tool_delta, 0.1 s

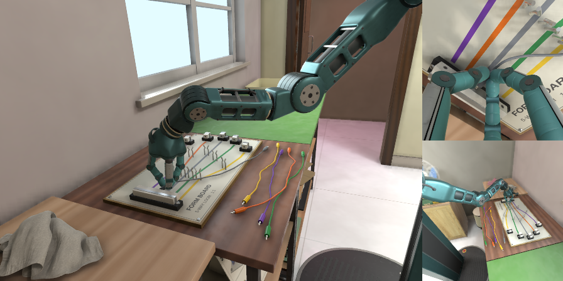R -140 358 616, -12 99 5, 95 13 -29, 1, tips 0 -14 151, 4 3 151, -7 4 150. Base. Camera 400, -2 37 93, 100 7 0

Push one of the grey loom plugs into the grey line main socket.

R495498499501499500532t500529481i467481467m530482471 B500500500
